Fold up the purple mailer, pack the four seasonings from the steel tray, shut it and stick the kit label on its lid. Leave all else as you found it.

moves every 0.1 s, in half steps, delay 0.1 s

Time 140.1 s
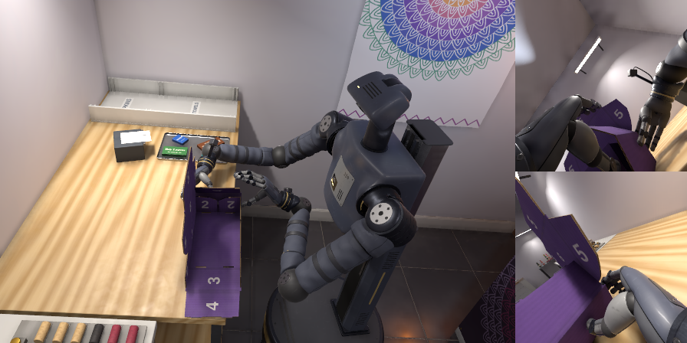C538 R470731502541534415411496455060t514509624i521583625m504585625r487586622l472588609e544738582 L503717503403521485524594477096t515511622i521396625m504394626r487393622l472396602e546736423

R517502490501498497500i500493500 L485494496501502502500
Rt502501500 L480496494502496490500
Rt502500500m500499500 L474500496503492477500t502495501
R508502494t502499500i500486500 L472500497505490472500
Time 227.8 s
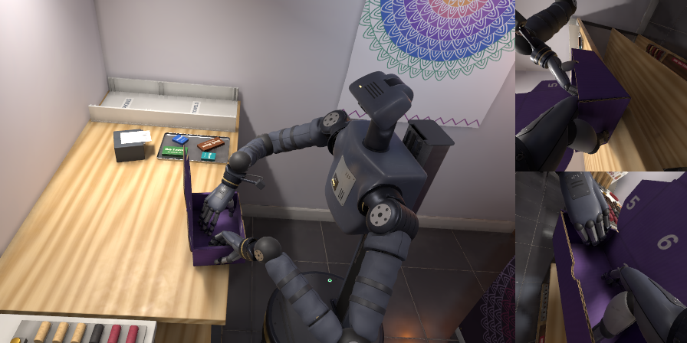C538 R488741486498600499441498420096t518491622i522606624m504606625r487607622l472603603e524722578 L489738445433573489516500401005t515462623i520443624m504442625r488442621l472442609e574721370

Rt499500500
hold
Rm500497502
Rt498501500
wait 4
Rt498500500
Rt497500500
Rm500496503
hold
Rt497501500
Rm500497502
hold
Rt497501500
Rt496501500
Rm500497501
hold
hold
Rm501497501
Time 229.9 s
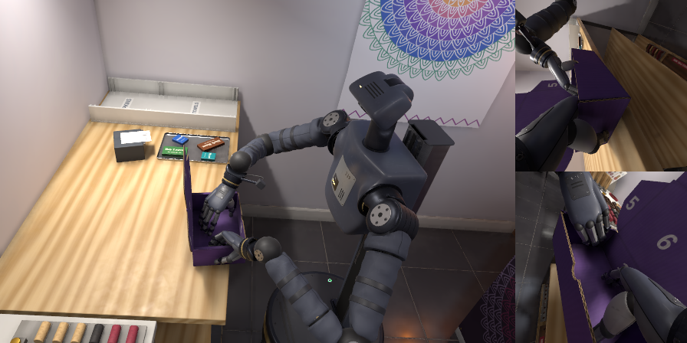C538 R488741486498600498440497420096t517492622i522606624m504606625r487607622l472603603e524722578 L489738445433573489516500401005t515462623i520443624m504442625r488442621l472442609e574721370

hold
Rt496501500
hold
Rt495501500
hold
Rm501496502
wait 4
Rt494501500m501496503
hold
hold
hold
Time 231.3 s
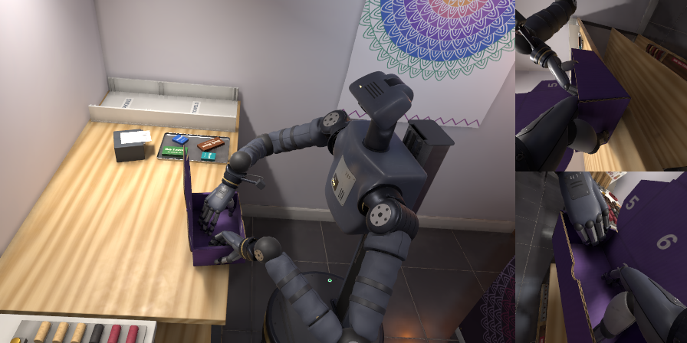C538 R488741486498600498440497420096t514491622i522606624m504606626r487607622l472603603e524722578 L489738445433573489516500401005t515462623i520443624m504442625r488442621l472442609e574721370

hold
Rt497501500
Rm500497501
Rt498501500
hold
hold
hold
Rt499501500
hold
hold
hold
hold
Rt500501501
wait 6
Rt501500500
hold
hold
hold
hold
Rm500497502
hold
hold
hold
